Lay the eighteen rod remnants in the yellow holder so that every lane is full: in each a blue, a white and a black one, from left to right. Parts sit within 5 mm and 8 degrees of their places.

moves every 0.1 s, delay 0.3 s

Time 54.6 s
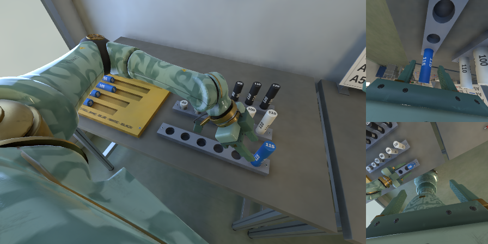C552 R568533274499600500578501438110e605494215 L549600298564571472540500592056e447554342 E538552

L512513495
L510512496500500500482
L506508497
L503504498
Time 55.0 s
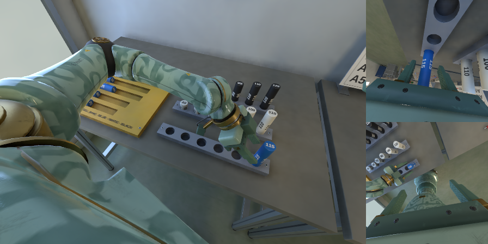C552 R568533274499600500578501438110e605494215 L552604297564572472539501592056e451557342 E538552

hold
hold
L500500500
L500500500500500500462
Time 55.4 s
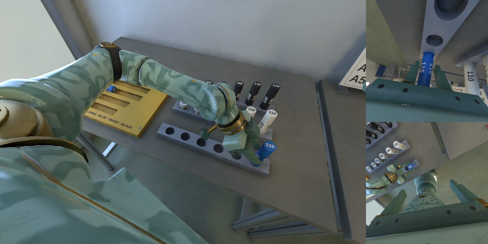C552 R568533274499600500578501438110e605494215 L554606296564571471540501592038e453559341 E538552

hold
hold
hold
hold
hold
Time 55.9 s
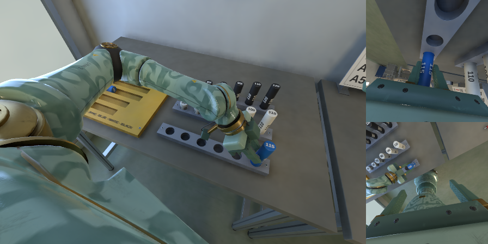C552 R568533274499600500578501438110e605494215 L554606297564571471540501592029e453559341 E538552

L499487500
L497476501500500501500
L487475506502500504500
L475481513504500508500
L462487520505500511500
L454491525505500513500
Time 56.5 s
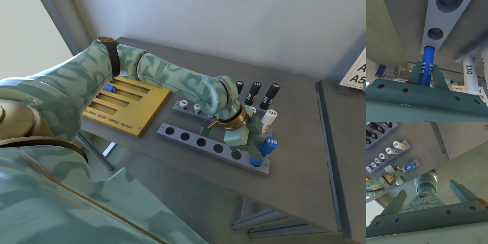C552 R568533274499600500578501438110e605494215 L551598298561574473539501592029e452553342 E538552

L451494528506500514500
L452496529506501515500
L452498530506501515500
L453499532506500515500
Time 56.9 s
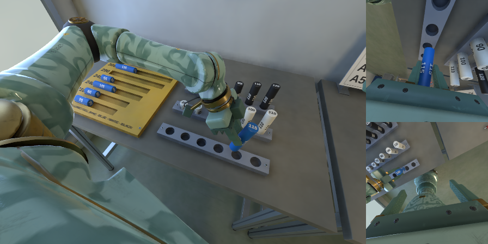C552 R568533274499600500578501438110e605494215 L532595309547586479539501592029e439543342 E538552

L453499533506500515500
L454499533506500515500
L455500534506500515500e479490492
L455501535506500515500e481491492
